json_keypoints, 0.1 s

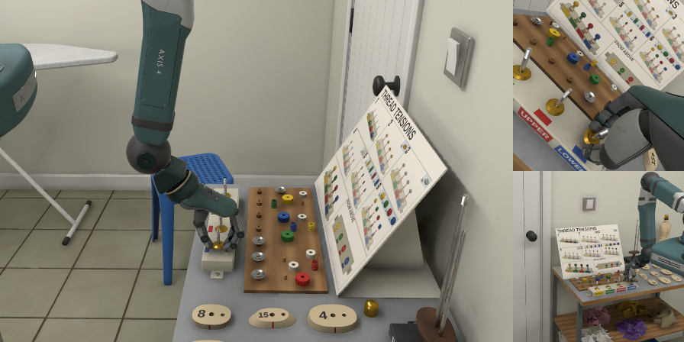R 453 -56 44, 0 0 -100, 98 -18 0, 19, tips 14 29 124, 21 65 126, 4 62 125. Camera 329 -836 615, 22 86 -46, 97 -25 0
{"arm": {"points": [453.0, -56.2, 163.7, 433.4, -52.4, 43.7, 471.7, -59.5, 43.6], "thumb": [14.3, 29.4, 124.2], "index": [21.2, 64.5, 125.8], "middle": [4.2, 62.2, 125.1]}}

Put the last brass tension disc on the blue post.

{"arm": {"points": [453.0, -55.9, 163.7, 440.5, -53.7, 43.8, 464.6, -58.2, 43.7], "thumb": [14.3, 31.4, 124.2], "index": [21.2, 62.5, 125.8], "middle": [4.3, 60.6, 124.5]}}
